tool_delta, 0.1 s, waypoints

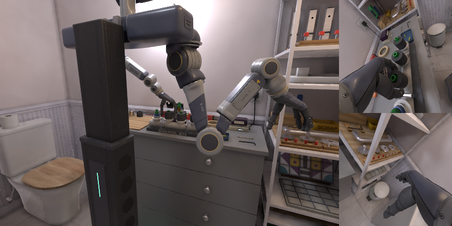R 425 200 603, -1 100 0, 100 1 2, 96, tips 15 -12 123, 21 106 124, 4 106 125, -13 107 122, -28 104 102. L -7 264 1087, -1 100 0, -100 -1 -5, 59, tips 15 -10 124, 24 -83 126, 6 -84 126, -10 -40 66, -21 -40 59. Base. Camera 388, 0 24 97, 100 1 0

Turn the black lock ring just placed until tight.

R501499500 L498500500501501465501t500500500i500500500m500500500r500500500l499500500 B500500500
